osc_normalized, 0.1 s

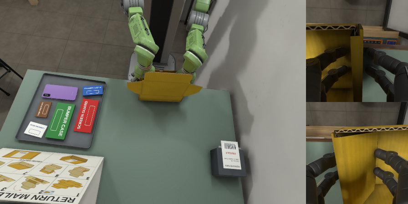R 524 -65 37, 0 0 -100, -5 100 0, 50, tips 18 -30 147, 18 37 147, -18 38 147, -18 -30 146. L 515 126 17, 0 -2 -100, -2 100 -2, 30, tips 18 23 147, 18 -24 147, -18 -23 147, -18 23 146. Base. Camera 976 -60 808, -41 6 -91, -7 99 10

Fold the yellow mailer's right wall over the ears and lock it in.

[0.001, -0.010, -0.003, 0.000, 0.000, 0.000, 0.26, 0.000, -0.010, 0.000, 0.000, 0.000, 0.000, 0.000, 0.000, 0.000, 0.000, 0.008, 0.000, 0.000, 0.000, 0.000, 0.000, 0.000, 0.000, 0.45, 0.000, 0.000, 0.000, 0.000, 0.000, 0.000, 0.000, 0.000, 0.000, 0.000, 0.000, 0.000, 0.000, 0.000, 0.000]
